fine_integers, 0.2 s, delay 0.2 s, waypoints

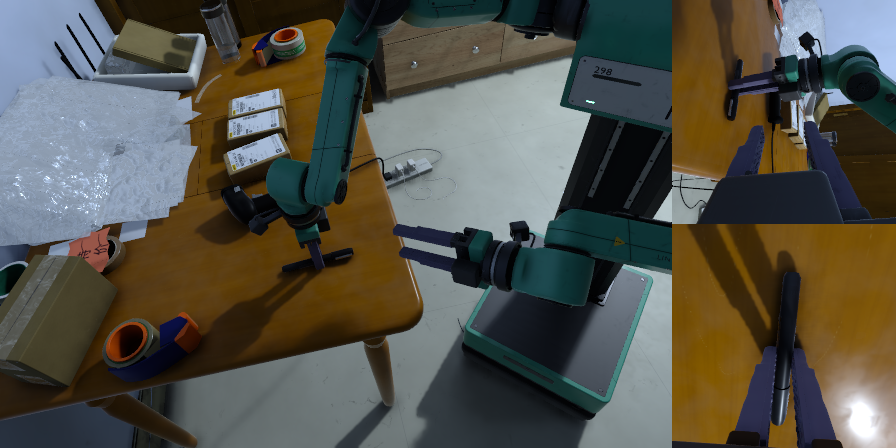R 465 -424 13, 0 -1 -100, -68 -73 0, 14. L 430 -237 157, 7 -97 -24, -11 -24 96, 38. Camera 769 -9 729, -43 -47 -77, -58 80 -17
46476,-42435,1265,29185,-11487,110,1420,42989,-23681,15661,18113,-489,1347,3783

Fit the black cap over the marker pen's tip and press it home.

46458,-42488,1131,29188,-11476,112,3820,43040,-23762,15566,18054,-402,1390,3783
